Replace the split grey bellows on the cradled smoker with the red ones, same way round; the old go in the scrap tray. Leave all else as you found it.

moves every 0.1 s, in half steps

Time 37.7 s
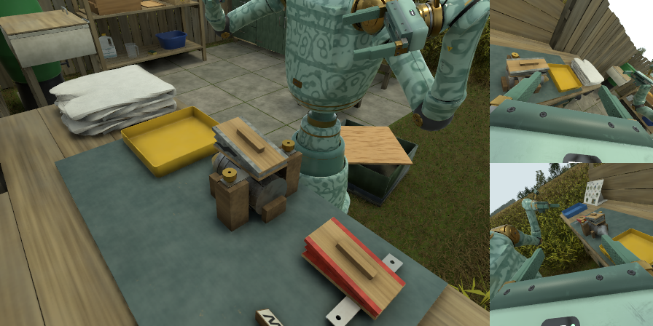C538 R492541510539522410408514463110e480581608 L556543415403524509501467594110e629595432

hold
B502500500
B506500500
B511501500
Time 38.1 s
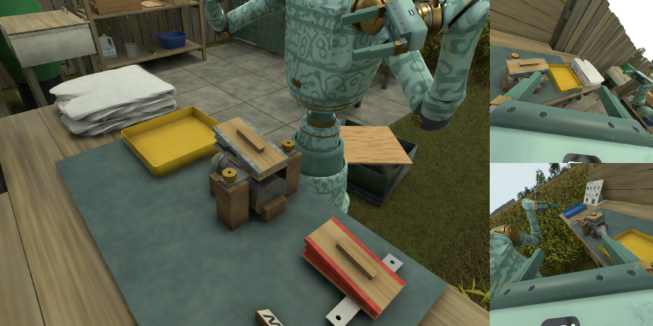C538 R491540509539522410408513463110e479581607 L555543414403523509501467594110e628595432

L497500500 B516502500
R499500498 B521502500
B525502500
B528502500
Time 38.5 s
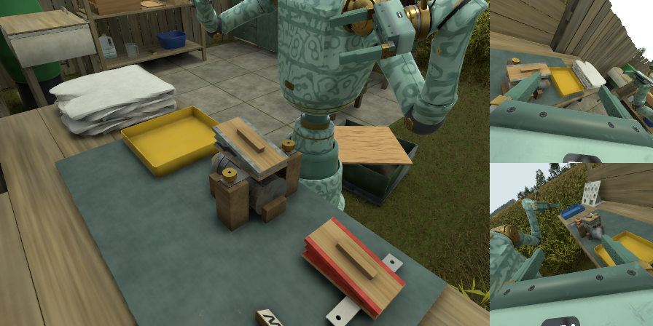C538 R482541504539522410408514464110e472581603 L546543409403524509500467594110e620595427

B530502500
B530502500
B529502499
B527502499
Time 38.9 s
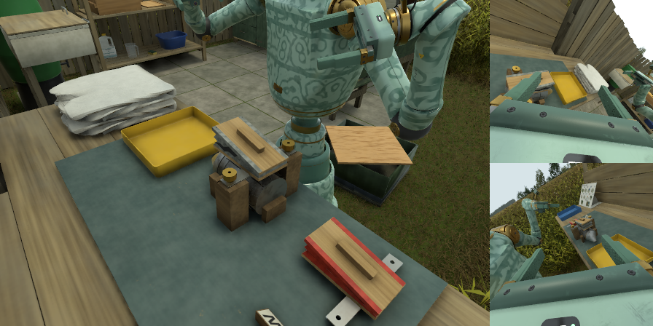C538 R471541498539522410408514464110e461581596 L535543402403524509501467594110e609595421

B524502500
B520502500
B516501500
B511501500
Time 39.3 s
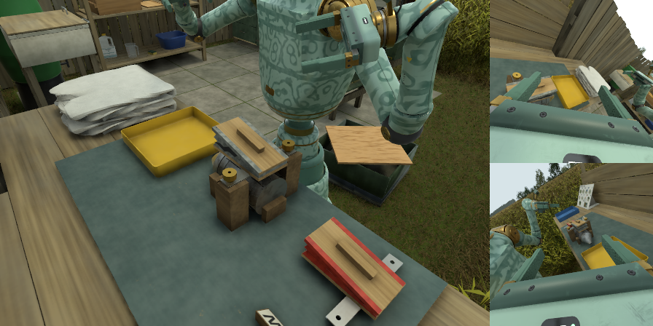C538 R464541494539522410408514464110e453581592 L528543398403524509501467594110e601595416

hold
hold
hold
hold
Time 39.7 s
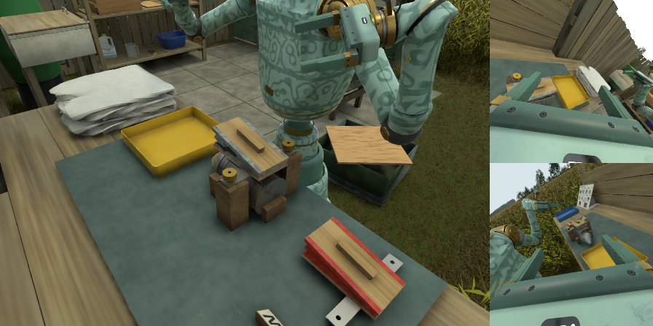C538 R464540494539522410408514464110e452581591 L528543398403523509501467594110e600595416

hold
hold
hold
L478500510495502496460
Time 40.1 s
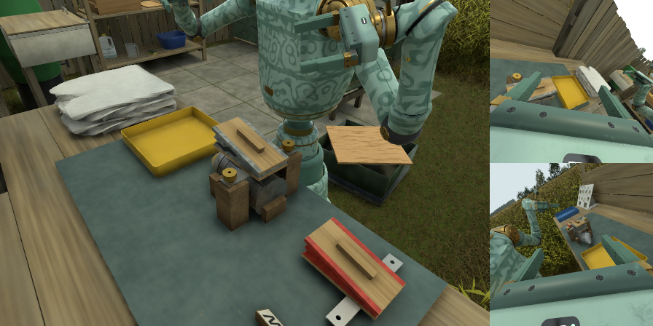C538 R464541493539522410408514464110e452581591 L527543398403524509501467594110e600595416

L451502520488504494460
L426502527483504490460
L411502533479506488465
L400502538475508486500
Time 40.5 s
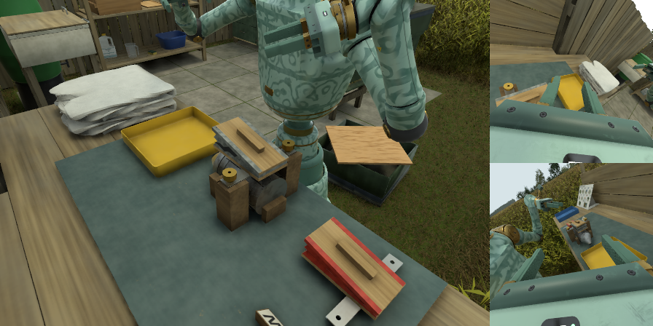C538 R464541493539522410408514464110e452581591 L510544404406533509503480598042e598589409

L397502541472510485500e472420436
L406504537472510485500e472410439
L421504531474508487500e482400449
L431502527476508487500e493380456
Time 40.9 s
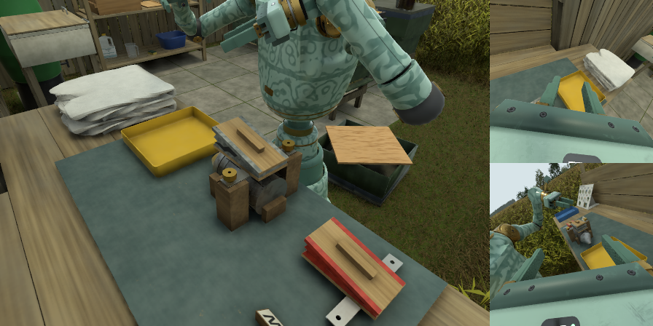C538 R463541493539522410408514464110e452581591 L490545411412546508508499600042e593569396

L446502521480508489500e498380470
L462502512484504491500e492416481
L469502507488504494500e466468487
L469500507488504494500e445504487
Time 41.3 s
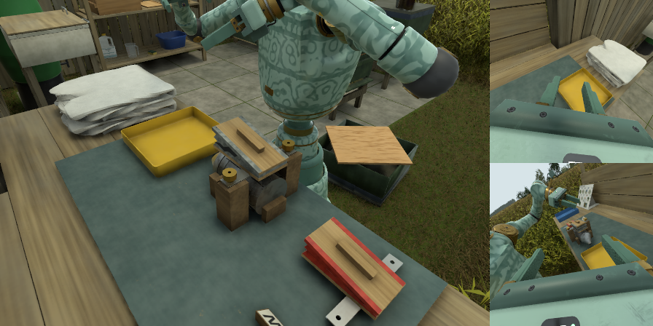C538 R464541493539522410408514464110e452581591 L482546414415553506513510599042e590552391

L467500509487504492500
L466500511484506491500
L454504515478510486500
L429508520461516476500
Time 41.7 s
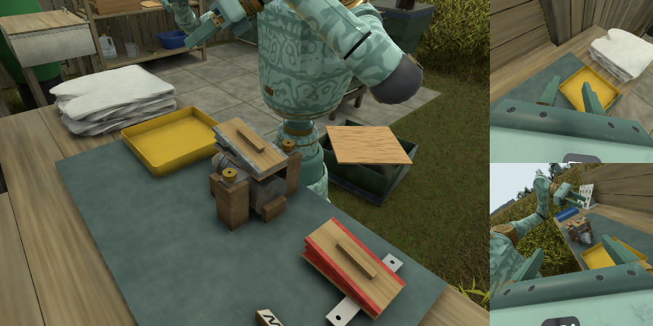C538 R464540493539522410408514464110e452581591 L472546417421561502521523595042e573554389

L417510524447524466500
L426510520444528461500
L449510511444530461500
L474512501445532460500
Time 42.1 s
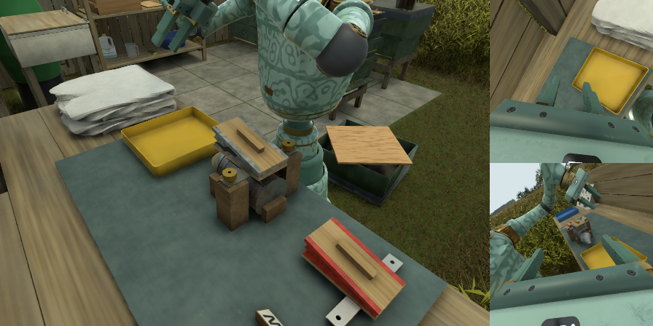C538 R463541493539522410408514464110e452581591 L458549420441580488550548572042e547541392

L496514491447534456500
L516516481451536454500
L540520474457538452500
L567524463462540449500
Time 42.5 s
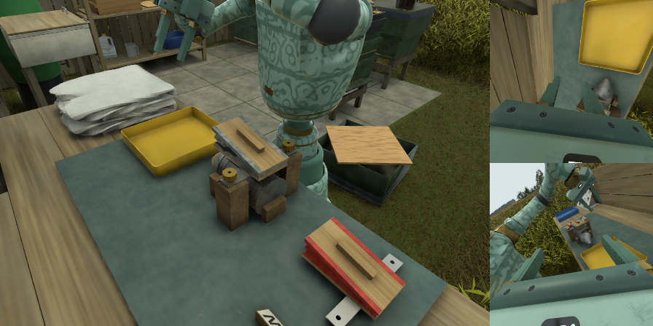C538 R463541494539522410408514464110e452581591 L463553416465589471582544536042e542528395

L588524455469540449500
L605526451480538453500
L612530451489536459500
L613532452496534463500
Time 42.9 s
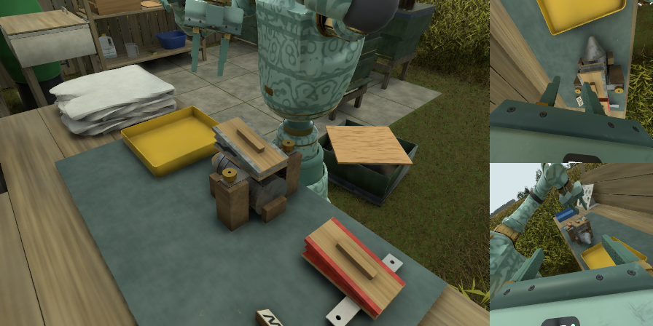C538 R463541493539522410408514464110e452581591 L486559405486593465598517506042e555522393

L611534456504530468500
L611536456512528472500
L608538459516528477500
L606542463522528482500
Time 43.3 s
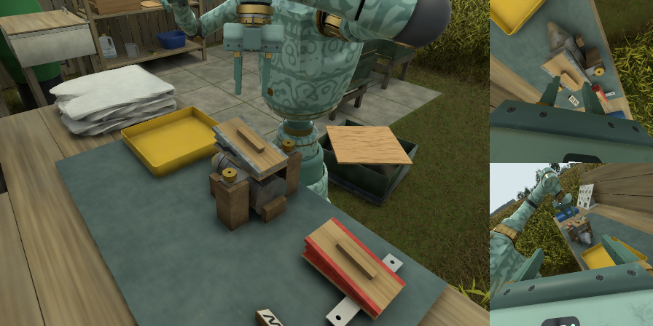C538 R463541493539522410408514464110e452581591 L509567396498597476599499485042e576528390

L597546468527528486500
L585548475529526492500
L565542481527520496500
L541532489520514498500
